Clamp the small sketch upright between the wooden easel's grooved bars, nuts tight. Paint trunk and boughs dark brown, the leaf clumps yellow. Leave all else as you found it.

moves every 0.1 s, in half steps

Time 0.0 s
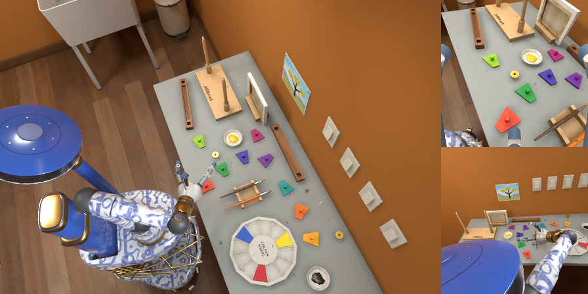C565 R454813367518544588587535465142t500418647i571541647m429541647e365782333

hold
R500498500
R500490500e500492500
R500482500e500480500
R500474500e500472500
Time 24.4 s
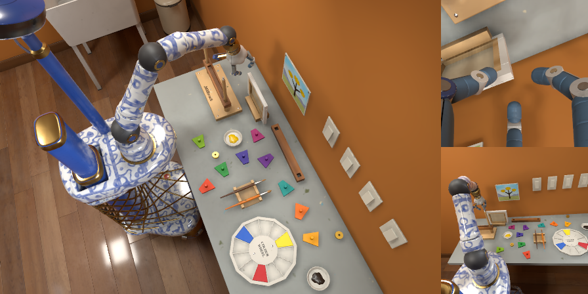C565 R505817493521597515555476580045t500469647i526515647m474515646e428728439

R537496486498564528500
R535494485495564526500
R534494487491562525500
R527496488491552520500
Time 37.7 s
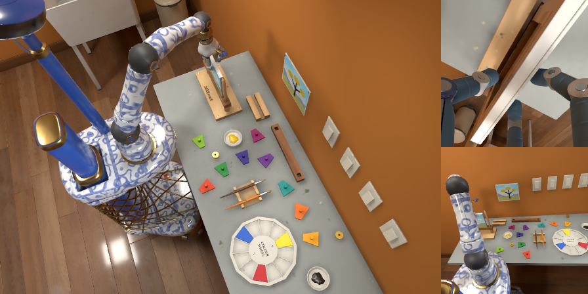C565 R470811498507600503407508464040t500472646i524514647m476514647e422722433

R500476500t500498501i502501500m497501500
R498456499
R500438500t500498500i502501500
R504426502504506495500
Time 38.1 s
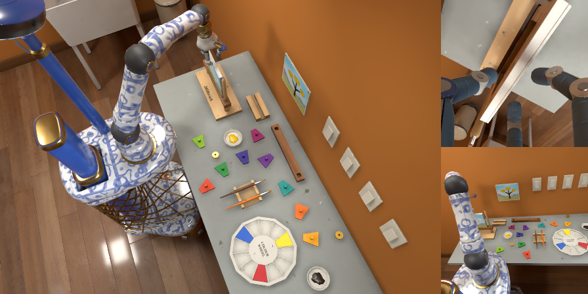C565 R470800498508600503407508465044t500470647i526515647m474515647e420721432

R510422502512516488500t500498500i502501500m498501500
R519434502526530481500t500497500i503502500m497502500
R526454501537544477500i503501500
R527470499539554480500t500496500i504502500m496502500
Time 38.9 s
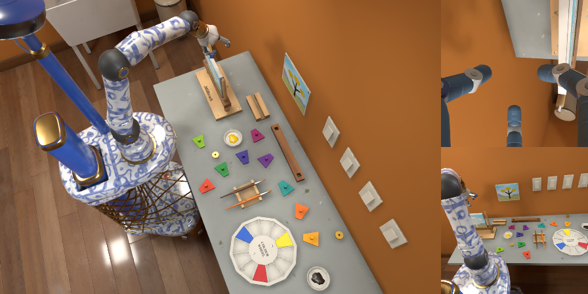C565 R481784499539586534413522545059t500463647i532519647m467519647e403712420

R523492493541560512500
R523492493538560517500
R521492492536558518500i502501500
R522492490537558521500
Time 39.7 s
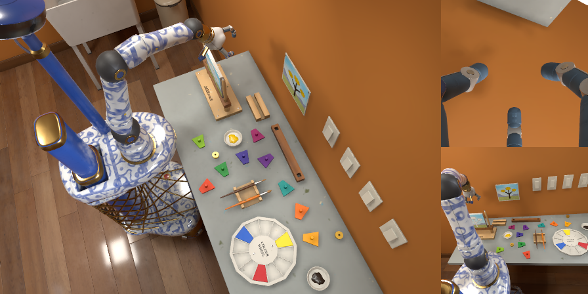C565 R489781496546580540471471591067t500459647i536521647m464520647e402712419

R501498498
hold
hold
hold
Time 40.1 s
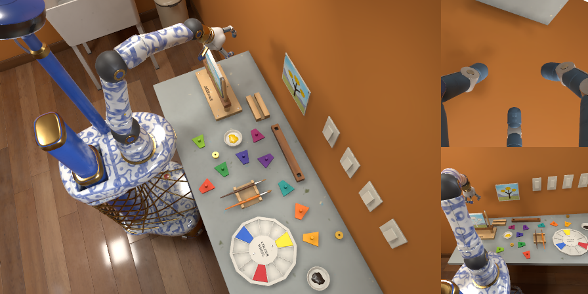C565 R489781496546579540472470591067t500459647i536521647m464520647e401712419

hold
hold
B500497500
B500487500
B501473500
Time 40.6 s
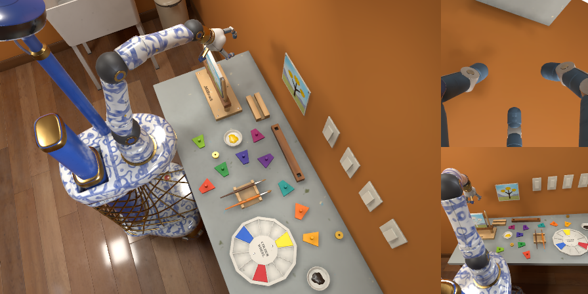C565 R490781494546579540472471591067t500459647i536521647m464520647e402712417

B501461500
B502454499
B502452499
B501455500
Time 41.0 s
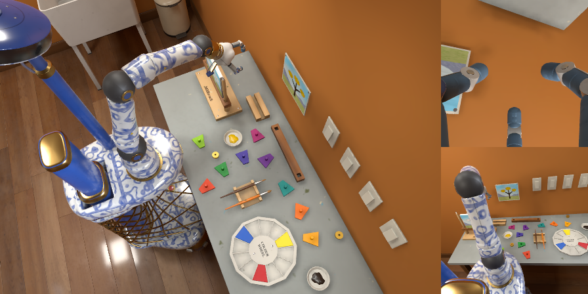C565 R499781473546579540472470591067t500459647i536521647m464520647e410712399

B501462500
B501473499
B500486500
hold
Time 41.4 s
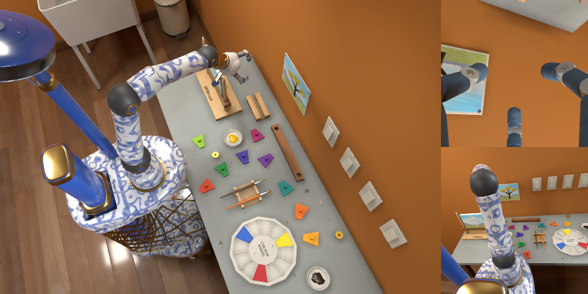C565 R502781464546579540472470591067t500459647i536521647m464520647e414712387

hold
hold
hold
hold
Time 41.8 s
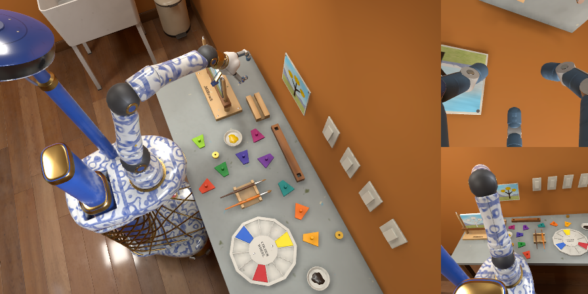C565 R502781464546579540472470591067t500459647i536521647m464520647e414712388

hold
hold
R513514491505512504500
R528530477511528509500
R546550466518542514500
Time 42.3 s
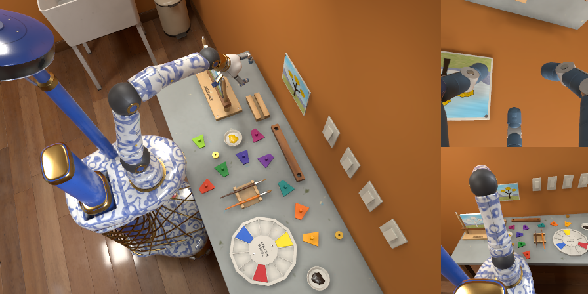C565 R505785462547579538482466592067t500459647i536521647m464520647e416712388

R557568456520552518500
R564580456520554520500
R562588460517552521500
R558592463514548522500
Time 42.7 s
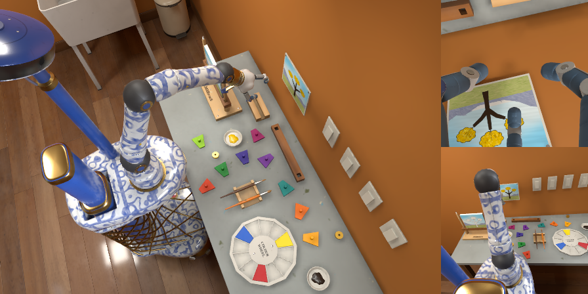C565 R518802453549582531524453585067t500459647i536521647m464521647e426716393

R558594465514548522500
R556596464511548525500
R553596465507546529500
R551598464502544534500
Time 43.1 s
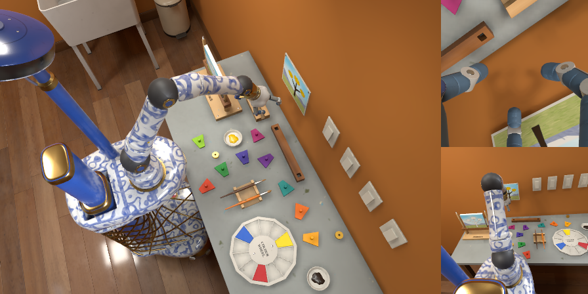C565 R530823445541589522561456566067t500459647i536521647m464521647e443726400

R547598464498544539500
R542594464491544544500
R537586466488542545500
R528568473487534538500
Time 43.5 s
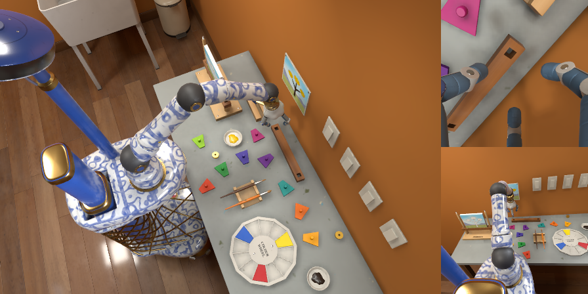C565 R539844437514599507589484542067t500459647i536521647m464521647e462747407

R517546481490524528500
R508524488493514516500
R502512495497506507500
hold
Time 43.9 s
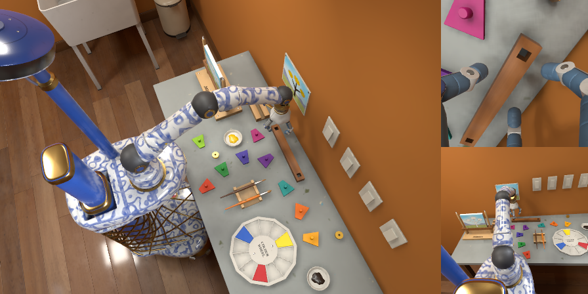C565 R541851434500600500595500531067t500459647i536521647m464521647e469760409

hold
hold
R517508468
R533518436
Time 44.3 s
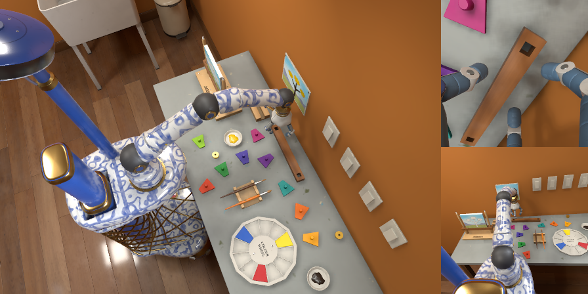C565 R544852429500600500595500531067t500459647i536521647m464521647e470761408

R539522423
R535520426498498499500
R530524433
R525528443
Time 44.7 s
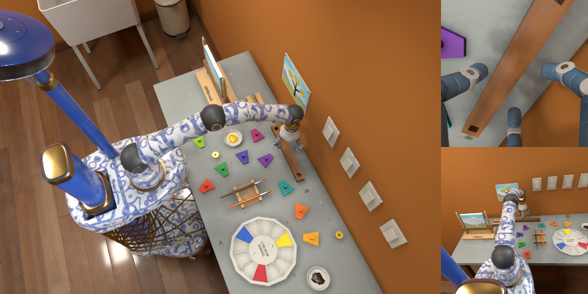C565 R551858414500600500595500531067t500459647i536521647m464521647e475767400

R517538466
R507548485
R502542496
R500528500
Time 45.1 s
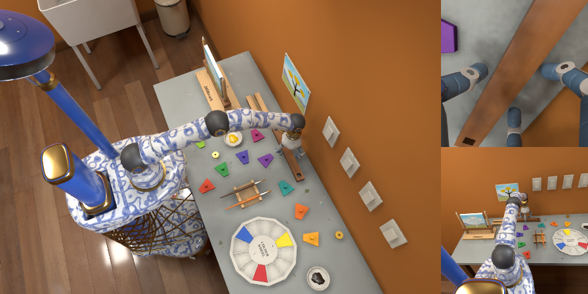C565 R553866411500600500595500531067t500459647i536521647m464521647e478774397

hold
R500502500
hold
R500500500t500503500i497499500m503499500
Rt500508500i493496500m508496500
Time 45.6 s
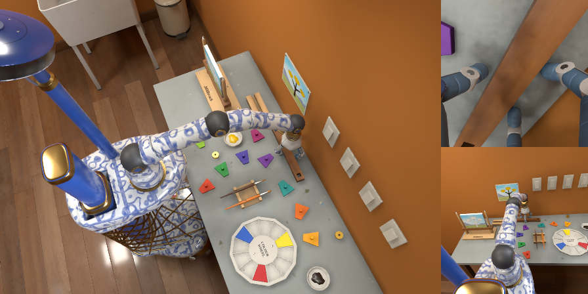C565 R553868411500600500595500531065t500460647i535520647m465520647e478775398

Rt500512500i489494500m511494500
Rt500512500i489494500m511494500
Rt500503500i496497500m504497500
Rt500506498i494495497m507495497
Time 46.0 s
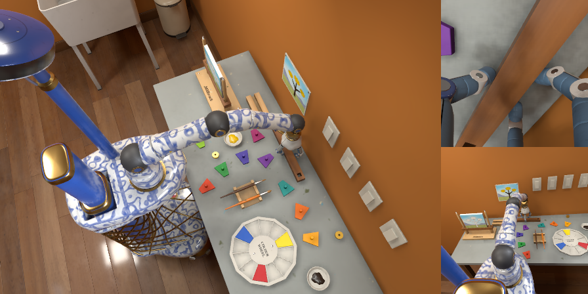C565 R553867411500600500595500531047t500467647i526517647m474517647e478775398

Rt500515493i483488491m517488490
Rt500525488i474483484m527482483
Rt500524489m524484485
Rt500528488i483484489m517483489
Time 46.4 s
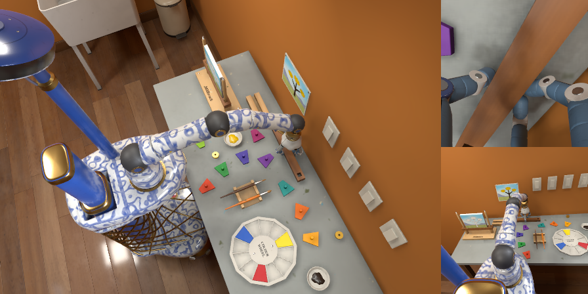C565 R553868411500600500595500531028t500468646i510514640m492514640e478775398

Ri491484494m508483494
Rt500527489i495483496m504482496
Ri497482495m503481495
R500496500
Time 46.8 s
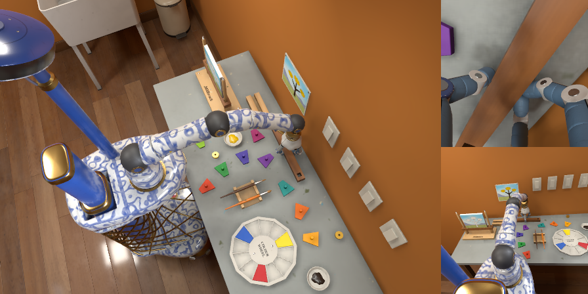C565 R553868411500600500595500531026t500468646i508513641m493513641e478775398

R500484500t500528488i498481494m502481494
R500466500
R495444502500498500500i499481495m501480495
R490428507501494498500
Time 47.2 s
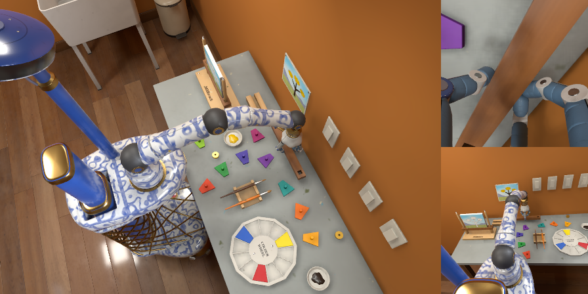C565 R552859411501600500595499533026t500467646i508513641m492513641e477770398

R478422519500480496500i501481495m499480495
R462426531499466493500
R446424546499452488500i502480495m498479495
R436418555498442486500
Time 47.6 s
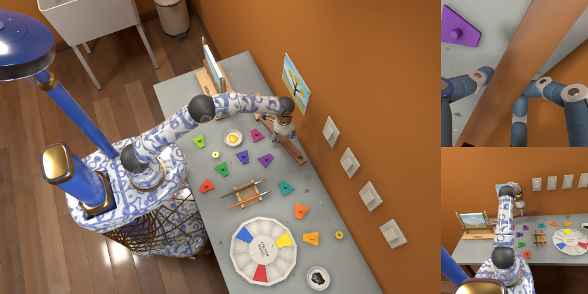C565 R543842419509600501581492559026t500467647i509512641m492512641e467751399

R430416558495438487500i503480496m497479495
R430418558494438489500
R430418558493436490500t500530487i504480497m496479496
R430418558493436492500
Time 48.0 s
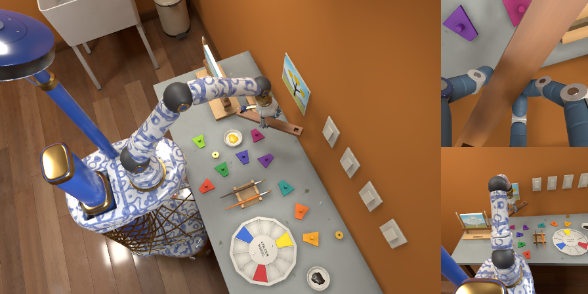C565 R528824432518598503543490590026t500466647i509512642m492512641e451732400

R431422557490436493500
R432424555490434493500
R435428552489432495500
R436432550488432497500
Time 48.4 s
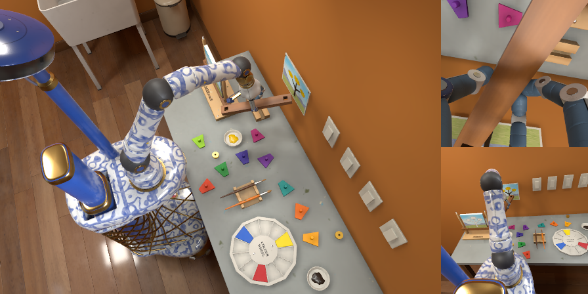C565 R515810442522597505500495600026t500466647i509511642m492512642e437722397

R439436547487432499500i505481496m495480496
R442440546487432501500
R445446543488432501500
R446454542488432501500
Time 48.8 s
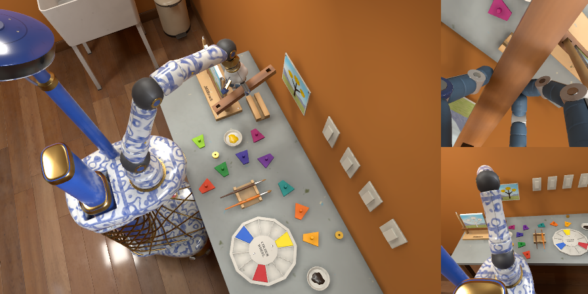C565 R500796453520598506444506583026t500466647i509511642m492512642e430718396

R447458540488432503500
R450464539487432505500
R453470536487430505500t500531486
R456476535488430508500
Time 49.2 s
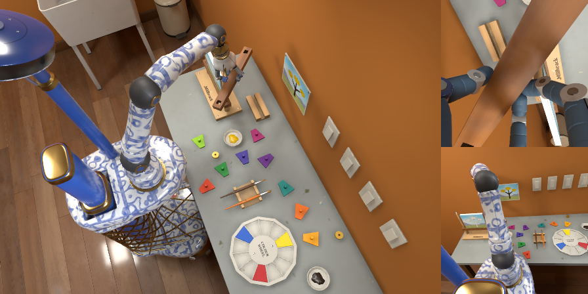C565 R489788462514599505410510543026t500466647i509511642m492512642e428718396

R457480533490432508500
R459484532491432509500
R458484529491432509500
R459488528491434511500
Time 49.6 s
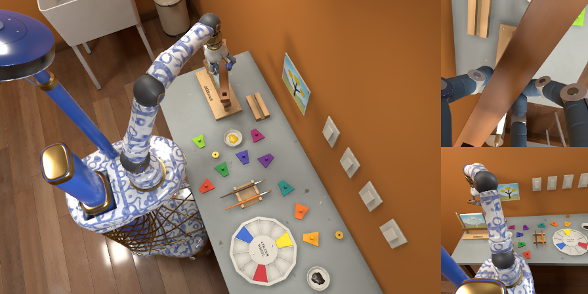C565 R479785468505600502400505492026t500466647i509511642m492512642e431719399

R467490525493446510500
R477492518497460507500
R487494509498476504500e500504511
R493498506499488502500
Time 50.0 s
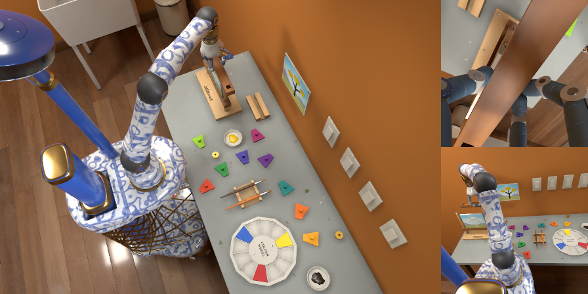C565 R475784472500600500406500466026t500466647i509511642m492512642e432721402

hold
hold
hold
hold
R492508527
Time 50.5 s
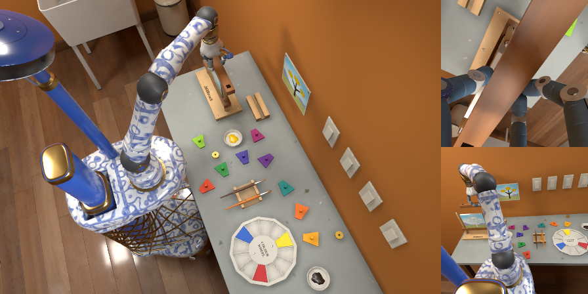C565 R474784472500600500406500465026t500466647i509511642m492512642e432721402

R486516555501500498500
R485520568502500496500
R485518563
R483518562502502496500
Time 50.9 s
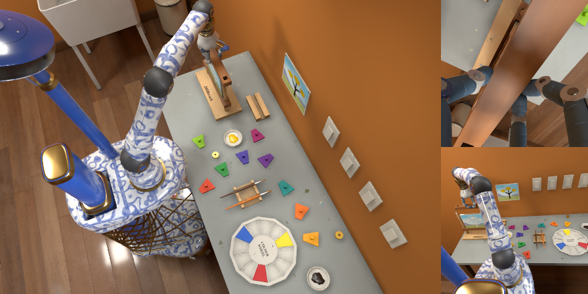C565 R471788486502600500406502466026t500466647i509511642m492512642e435727411

R485520563
R487520553502500496500
R492520538
R495520520
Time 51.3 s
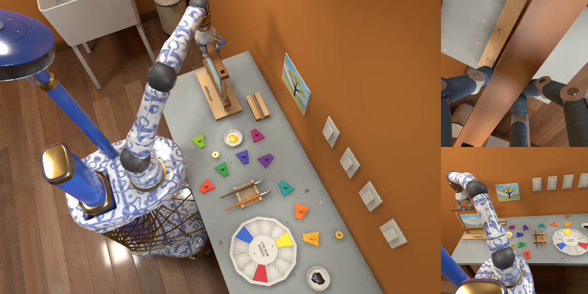C565 R469793497504600501406504466026t500466647i509511642m492512642e436733420

R499522506
R500514500
hold
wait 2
R500500500
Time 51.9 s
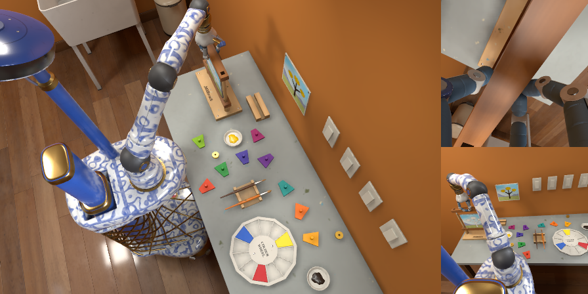C565 R469795497504600501406504466026t500466647i509511642m492512642e437733421

R502506501
R502510501
R500510500
R500508500
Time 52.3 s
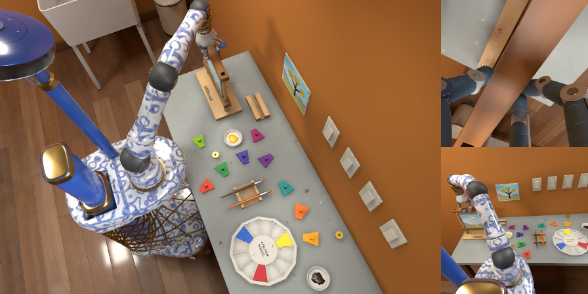C565 R469797497504600501406504466026t500466647i509511642m492512642e437733421

R500510500
R501510498
R499510497
R498508499
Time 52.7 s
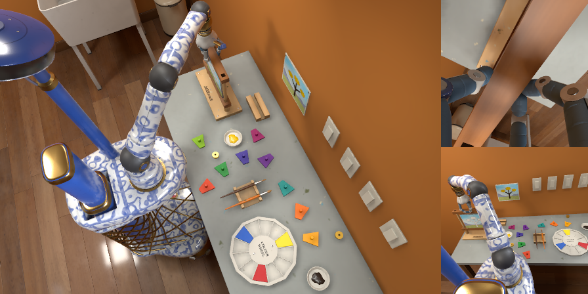C565 R469800497504600501406504466026t500466647i509511642m492512642e437733421

R500510500
R500510500
R501510498
R500510500
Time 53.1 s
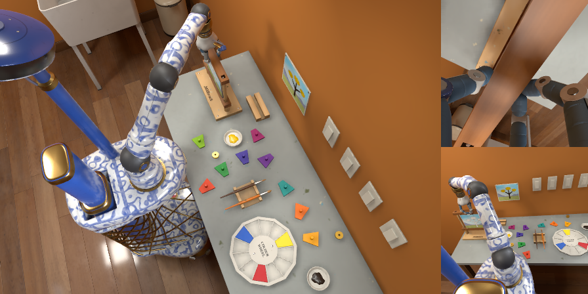C565 R469802497504600501406504466026t500466647i509511642m492512642e438734421

R500510500
R500510500
R501510498
R501510498
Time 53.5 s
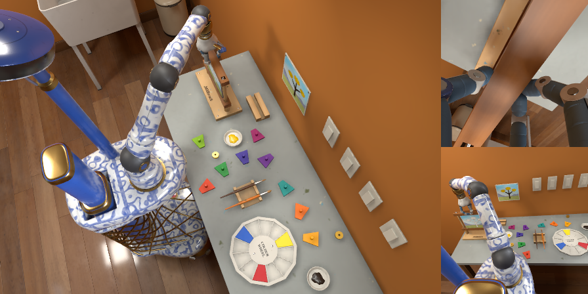C565 R469805497504600501406504466026t500466647i509512642m491512642e438734421

R500510500
R500510500
R500510500
R500506500
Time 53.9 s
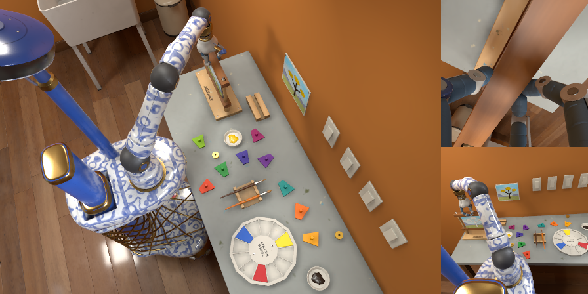C565 R469807497504600501406504466026t500466647i509512642m491512641e438734421

R500504500
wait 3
Rt500517494i503490499m500494499
Rt500501500i499500500m501500500
Rt500499500i501500500m499500500
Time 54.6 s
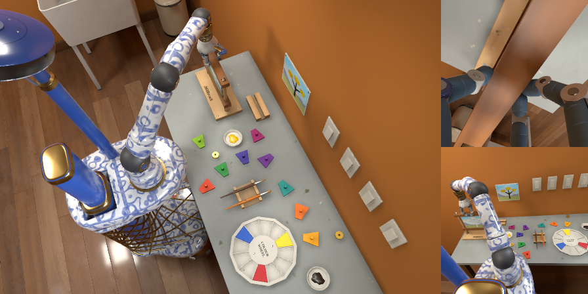C565 R469807497504600501406504466027t500465647i509512642m492512641e438734421

Rt500498500i502501500m498500500
Rt500498499i503500500m497500500
Rt500498499i504501500m496501500
Rt500492500i517506503m482506503
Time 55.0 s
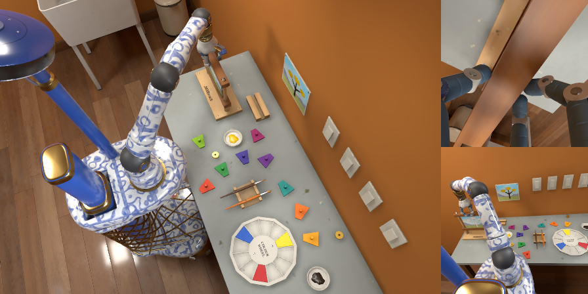C565 R469807497504600501406504466033t500462646i512514642m489514641e438734421

Rt500494500i523508504m476509504
Rt500497500i518505504m480505504
Rt500502500m490502502
Rt500504500m497499501
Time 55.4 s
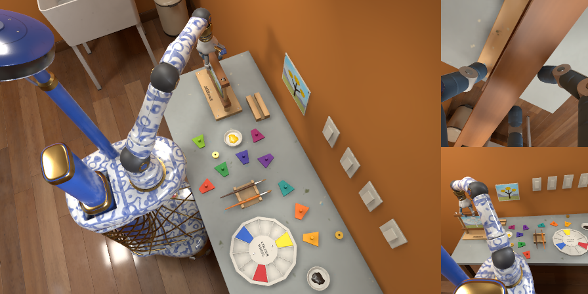C565 R469807497504600501406504466062t500458646i532519646m468520646e438734421

Rt500504501
Rt500503500i501500500
Rm499500500
hold
R500494500t500499500i502500500m498501500
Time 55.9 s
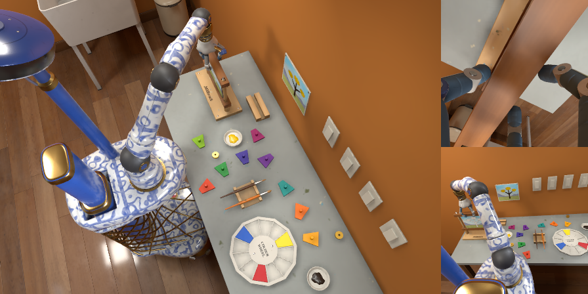C565 R469807497504600501406504466060t500462646i533519646m467519646e438734421

R501480498
R501464498502502501500t500497500i503501500m497501500
R501450498504508500500
R499450497508520497500t500499500i501501500m500500501
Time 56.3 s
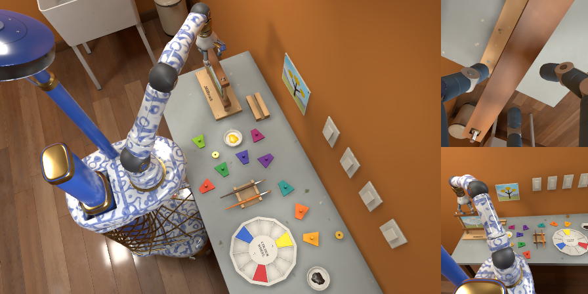C565 R469799497504600503405505470065t500459647i535520646m465520646e437733420

R500458496515538496500
R501466494524550495500t500501500i499499500m502500500
R503470493528558497500t500506499i492496499m508496498
R507472490531560499500t500504500i497498501m503498500
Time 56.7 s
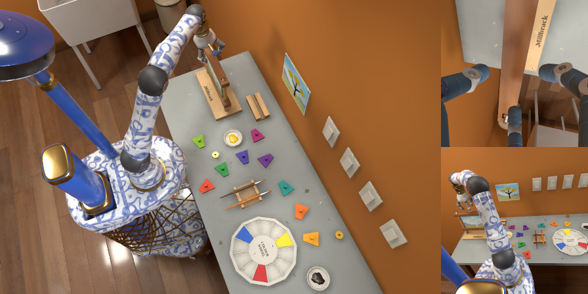C565 R469792496511598518401509511058t500462646i532518646m469518646e431725412

R513474491534558498500t500507499i492496499m508495498
R520474489537554497500t500501501i500500501m500500501
R530478487539554496500t500503499i496498499m504498499
R538480484540554498500t500509498i489493497m511494497
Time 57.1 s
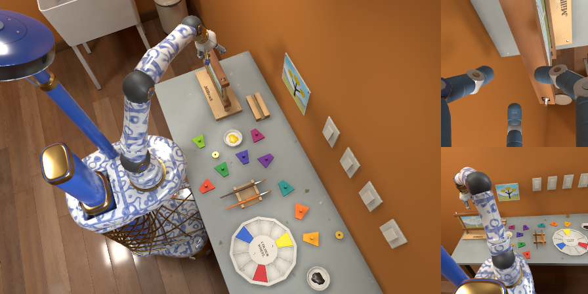C565 R475787494525589538415502552050t500466646i528516646m472516646e423717401

R544482480539554502500t500504500i498499500m502499500
R551484475536554507500t500507499i491495498m508495498
R554484472534556513500t500498502i504502502m495502503
R550486472528550515500t500498501m496502502
